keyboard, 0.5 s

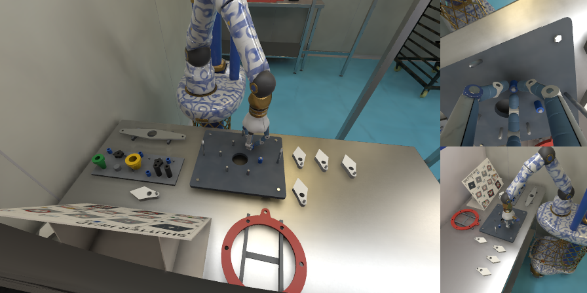R 117 555 532, -1 100 3, 51 2 -86, 18, tips 0 -18 145, 14 8 145, -15 9 145. Base. Camera 620, -1 73 68, 100 1 0

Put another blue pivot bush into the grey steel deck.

> a80 r48 s22 e9 z5 thumb 0 -1 1 index 1 1 1 middle -1 1 1
